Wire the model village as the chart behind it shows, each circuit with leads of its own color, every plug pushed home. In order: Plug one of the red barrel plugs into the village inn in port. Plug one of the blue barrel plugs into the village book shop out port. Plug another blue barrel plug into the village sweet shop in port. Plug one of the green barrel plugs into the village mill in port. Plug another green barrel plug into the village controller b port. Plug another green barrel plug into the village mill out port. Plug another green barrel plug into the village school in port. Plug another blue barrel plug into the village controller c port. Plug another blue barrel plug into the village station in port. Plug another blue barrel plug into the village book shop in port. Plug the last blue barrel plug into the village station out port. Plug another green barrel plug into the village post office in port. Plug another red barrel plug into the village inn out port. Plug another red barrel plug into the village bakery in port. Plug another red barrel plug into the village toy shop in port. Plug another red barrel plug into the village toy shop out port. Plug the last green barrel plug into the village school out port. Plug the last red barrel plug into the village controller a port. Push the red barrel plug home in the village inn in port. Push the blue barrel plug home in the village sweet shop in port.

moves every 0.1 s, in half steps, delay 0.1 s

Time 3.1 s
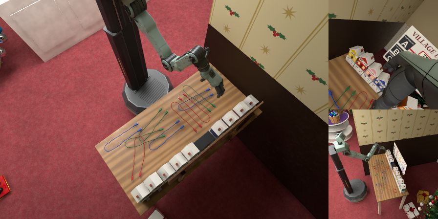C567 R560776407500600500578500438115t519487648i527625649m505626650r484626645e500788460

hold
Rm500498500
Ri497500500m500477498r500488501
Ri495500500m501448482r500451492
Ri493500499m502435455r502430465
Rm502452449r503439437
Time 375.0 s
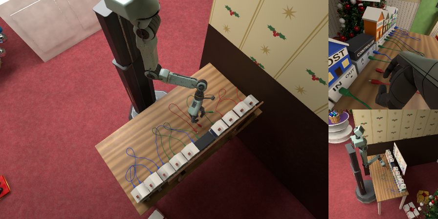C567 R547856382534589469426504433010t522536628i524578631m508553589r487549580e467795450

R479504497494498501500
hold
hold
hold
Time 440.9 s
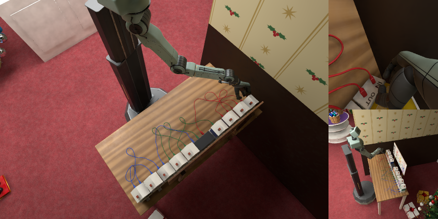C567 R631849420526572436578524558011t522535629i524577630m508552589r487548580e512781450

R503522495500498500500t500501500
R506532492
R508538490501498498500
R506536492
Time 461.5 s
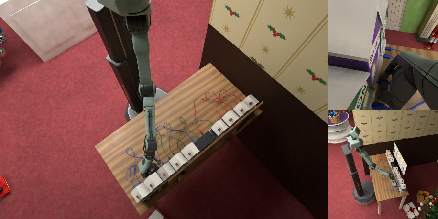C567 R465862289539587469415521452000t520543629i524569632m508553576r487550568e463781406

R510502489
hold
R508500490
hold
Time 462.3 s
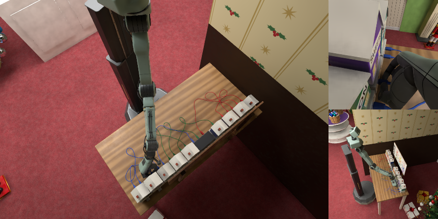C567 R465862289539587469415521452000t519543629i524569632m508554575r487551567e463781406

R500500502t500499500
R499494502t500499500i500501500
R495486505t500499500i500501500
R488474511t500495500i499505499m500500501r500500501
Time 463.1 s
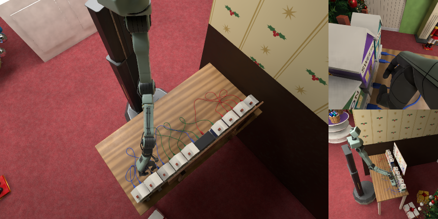C567 R461853293538587469415520452011t520536629i523577631m508553580r487550572e461785414

R494490508m500500506r500499506
Rm500499505
Rm500500502
Rm500500502r500500501
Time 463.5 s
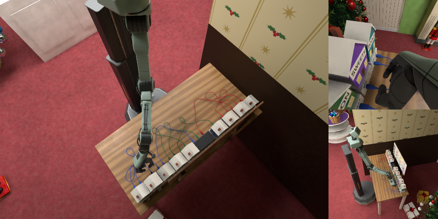C567 R458849296538587469415520452011t522536629i523578631m508552588r487548579e460787418

hold
R484486518t500496500i500503499
R459464545t500492502i499507500
R439448566t500492500i499508499
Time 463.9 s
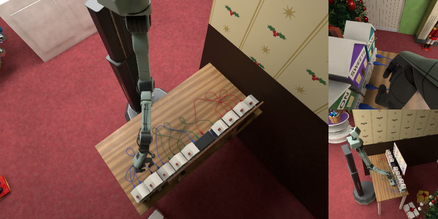C567 R457848297538587469415521452012t522535629i523578631m508553590r487548580e460788419

R433442573t500494500i499505500
R433442573
R435444573t500499500
R436446570
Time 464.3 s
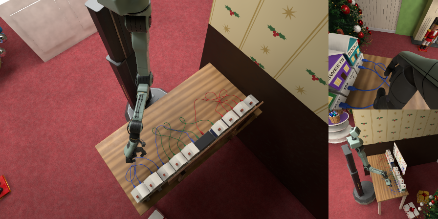C567 R443836313538587468415520452024t522527629i522586630m508553590r487548580e457792433

R441450565
R453460552
R467474534
R482486519
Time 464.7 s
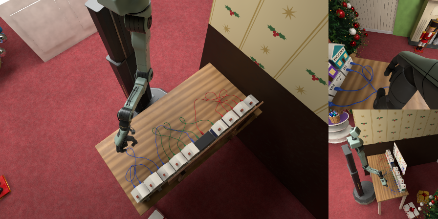C567 R431825327539587468415520452024t522527629i522586630m508553590r487548580e456794443

hold
hold
R500500500
hold
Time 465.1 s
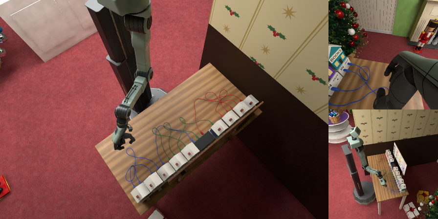C567 R428823329539587469415521452024t522527629i522586630m508553590r487548580e456794444

hold
hold
hold
hold
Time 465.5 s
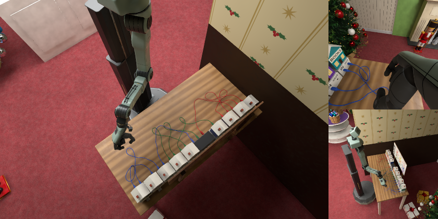C567 R428823329539587469415521452024t522527629i522586630m508553590r487548580e456794444

hold
hold
hold
hold
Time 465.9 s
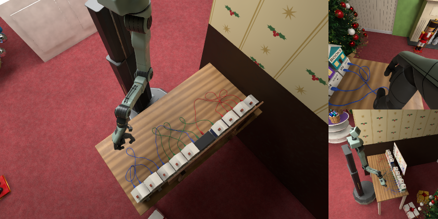C567 R428823329539587469415521452024t522527629i522586630m508553590r487548580e456794444

hold
hold
hold
hold
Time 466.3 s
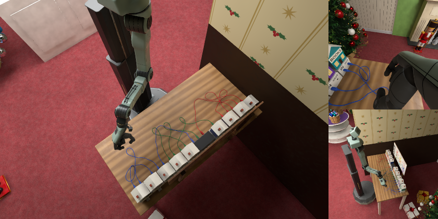C567 R428823329539587469415521452024t522527629i522586630m508553590r487548580e456794444

done
